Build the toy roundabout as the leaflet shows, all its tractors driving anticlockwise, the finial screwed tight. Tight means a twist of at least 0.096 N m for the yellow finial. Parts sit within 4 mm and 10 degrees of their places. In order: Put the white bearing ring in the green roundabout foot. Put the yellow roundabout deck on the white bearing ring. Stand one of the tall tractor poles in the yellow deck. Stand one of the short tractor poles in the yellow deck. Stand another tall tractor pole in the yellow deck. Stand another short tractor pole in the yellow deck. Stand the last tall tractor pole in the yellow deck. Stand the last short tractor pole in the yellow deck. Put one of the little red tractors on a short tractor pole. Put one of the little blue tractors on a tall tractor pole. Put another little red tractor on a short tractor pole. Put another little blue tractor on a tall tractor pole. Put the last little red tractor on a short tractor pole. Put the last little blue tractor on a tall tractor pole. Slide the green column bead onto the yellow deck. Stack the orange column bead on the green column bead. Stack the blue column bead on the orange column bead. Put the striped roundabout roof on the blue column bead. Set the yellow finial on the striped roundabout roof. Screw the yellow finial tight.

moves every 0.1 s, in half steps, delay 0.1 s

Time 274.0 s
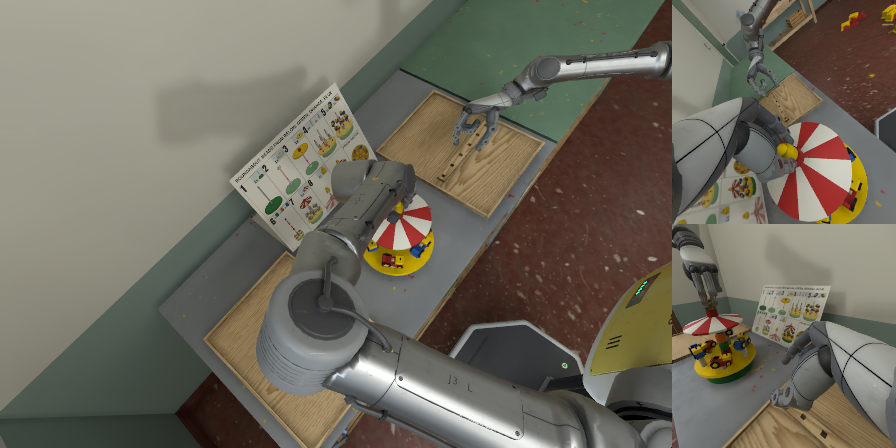C563 R565709412469575442405482527028t513520634i517581636m507547580r489543571e682652405 L511690356499600497420497440019t515469634i527435635m507432635r489455561e478603266

L503498501500602496500t501482495m499509497
L504498500500604496500t501482495r500499499e533560585
L504498500499604498500t501482495i497511496
L504498500498604501500t501482495i497512496e556530595
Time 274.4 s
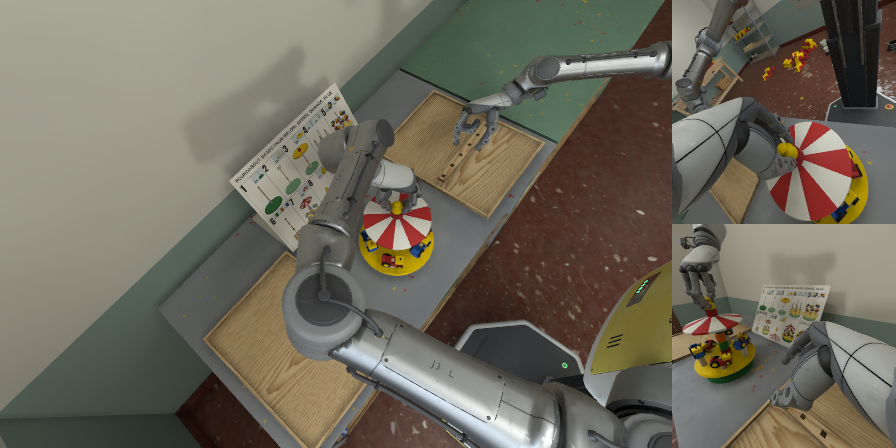C563 R564710412470575442405483527028t513520634i517581636m507547580r489543571e682652405 L511690355499600497400499502019t516468634i527434636m507432635r489454560e481616275

L504498500498604501500t501483495m500510496e562512591
L505498501498604501500t501483495e565500584
L505498501498604501500t501483495
L506498499498598501500t501483494e553490557
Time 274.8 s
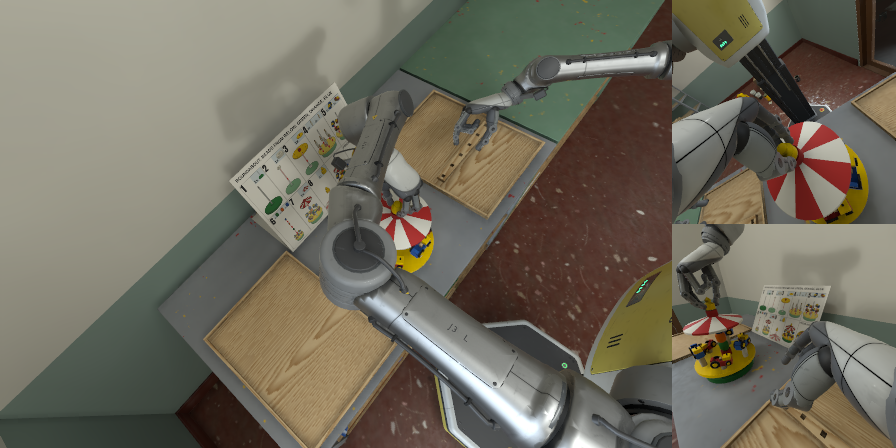C563 R564709412470575442405483527028t513520634i517581636m507547580r489543571e682652405 L511690356498600499437499577019t516468634i526434636m507432635r489454560e493619295

L506498499499580503500t501483495e543478544
L506498499499558503500t501483495
L506498499498530501500t501483495
Lt501482495
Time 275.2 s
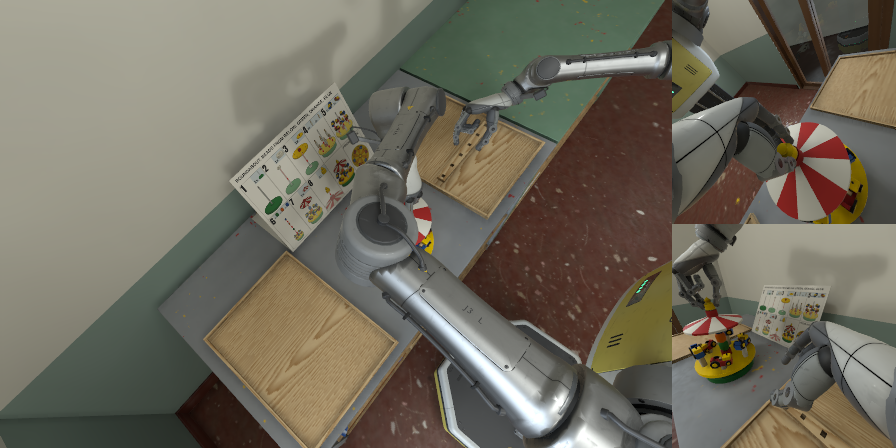C563 R564709412469575442405482527028t513520634i517581636m507547580r489543571e682652405 L511690356497600500474499597019t515468634i526434636m507432635r489454560e498616299

Lt501482495
Lt501482495
Lt500487496i498508497m500507497
Lt500496499i499502499m500502499
Lt500501500i500499500m500499500
hold
L506498499502494499500t500501500
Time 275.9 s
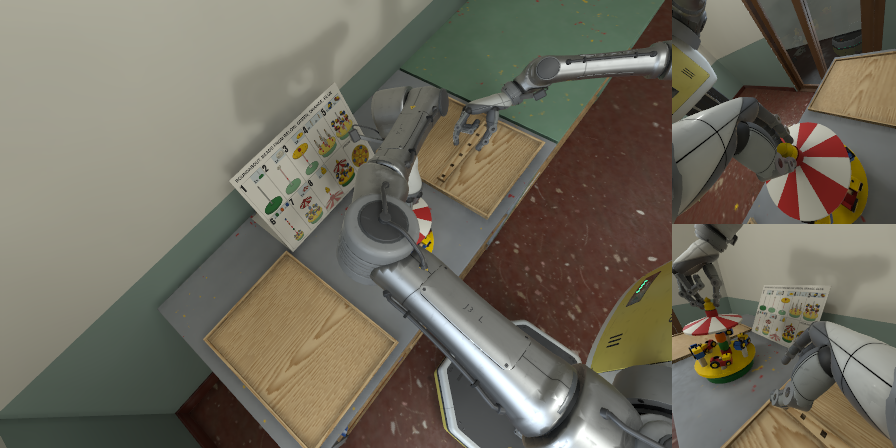C563 R564710412470575442405483527028t513520634i517581636m507547580r489543571e682652405 L511690356496600499475500597022t515469634i526433636m507430635r489454560e498616300

L505498497502476499500t500501500i500500499m500499500e502498503
L503498498500456500500t499503500i499498500m500497500
L502498499500430500500t499506500i499493499m500494500r500501504
L501500497500410500500t499504500i499492499m500496500r500501506e472504470
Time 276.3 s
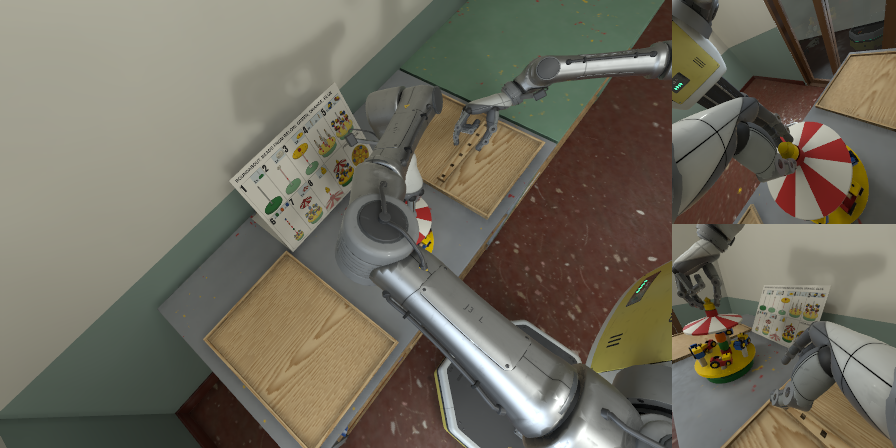C563 R564710412469575442405483527028t513520634i517581636m507547580r489543571e682652405 L511690356496600499459499591025t515471634i527430636m507429635r489454560e498615299

L500500496502402499500t500502500r500501507
L500498496502402499500t500499500i500499500r500501506e457490444
L500496496502402499500r500501505
L500496496502400499500r500501503e456476431
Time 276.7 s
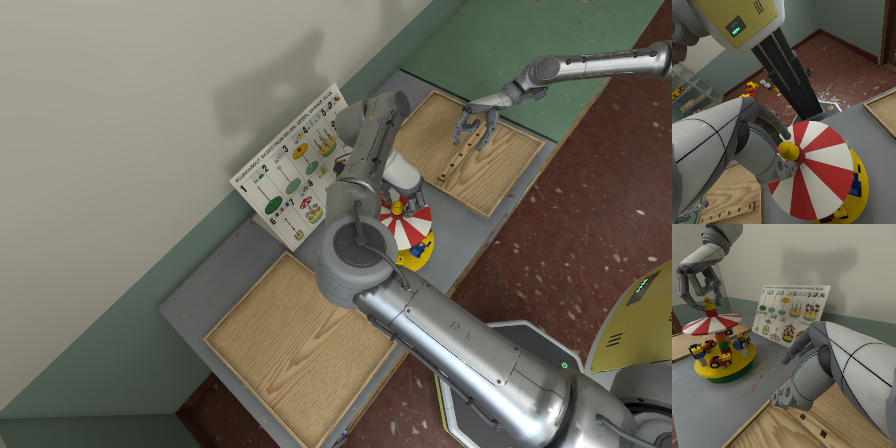C563 R564710412470575442405483527028t513520634i517581636m507547580r489543571e682652405 L511691356497600497407498536034t514474634i526423635m507425635r489456568e487613286

L500498496502400499500r500501502
L500496496503402498500e468456428
L501496495503402498500
L501496495502402499500e502418457
